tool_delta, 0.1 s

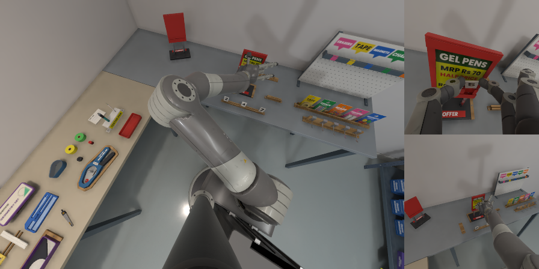R 303 596 651, 52 39 76, 86 -26 -44, 28, tips 0 -26 176, 30 110 169, 0 25 178, -30 108 170. Base. Camera 815, 0 93 36, 100 0 0

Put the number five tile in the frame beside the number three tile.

R497505503509498511485t500505499i500505496m500492498r500506495 B500500500
